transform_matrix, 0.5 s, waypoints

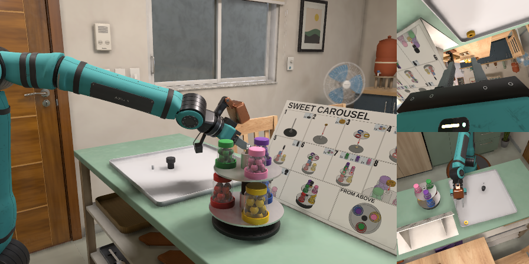R 817 -140 118, 82 1 -57, -2 100 -1, 38. Camera 328 -1010 400, 34 91 -23, 94 -35 0
matrix: -0.568 -0.017 0.823 0.817 -0.016 1.000 0.009 -0.140 -0.823 -0.008 -0.568 0.118; gripper: 0.038

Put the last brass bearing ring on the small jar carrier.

matrix: -0.570 -0.139 0.810 0.899 -0.080 0.990 0.113 -0.102 -0.818 0.000 -0.575 0.053
